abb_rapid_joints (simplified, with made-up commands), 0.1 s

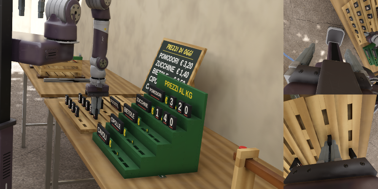R joints 5 32 74 74 27 0 -77, 328 -211 62, 1 0 -100, -70 71 0, 9. L joints -9 -5 6 126 0 53 9, 318 147 454, 0 0 -100, 0 -100 0, 94. Torso joints 872. Base. Camera -1201 -1001 545, 91 34 -22, 37 -92 9
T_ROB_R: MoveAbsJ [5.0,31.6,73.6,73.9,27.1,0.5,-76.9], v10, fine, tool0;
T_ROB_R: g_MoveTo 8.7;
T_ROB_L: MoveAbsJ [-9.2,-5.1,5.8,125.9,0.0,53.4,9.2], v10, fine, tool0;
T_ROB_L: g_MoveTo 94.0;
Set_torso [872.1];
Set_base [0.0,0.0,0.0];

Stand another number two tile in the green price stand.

T_ROB_R: MoveAbsJ [5.0,31.7,73.0,74.4,27.1,0.5,-76.8], v30, fine, tool0;
T_ROB_R: g_MoveTo 0.0;
Set_base [0.1,0.1,0.0];
